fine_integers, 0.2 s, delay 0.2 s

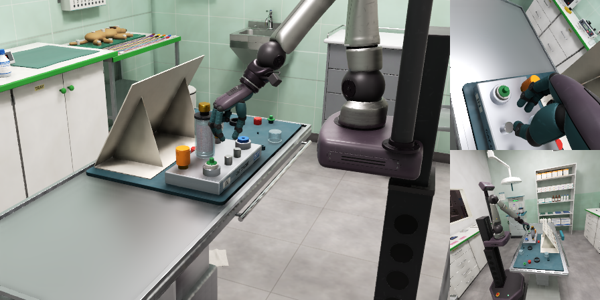R 378 200 144, 3 3 -100, 79 61 4, 21, tips 15 29 124, 24 65 125, 6 65 125, -10 40 66, -21 39 59. Base. Camera -77 1448 635, 32 -87 -37, -94 -35 0
37794,20007,14375,13762,28067,588,2130,1477,2858,12408,2391,6518,12548,638,6458,12505,-969,4003,6589,-2148,3864,5931,0,0,0

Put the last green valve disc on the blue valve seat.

37132,16237,14085,12836,28513,578,2119,1477,2772,12416,2389,6564,12575,648,6458,12491,-976,4005,6518,-2110,3873,5874,5,-8,1
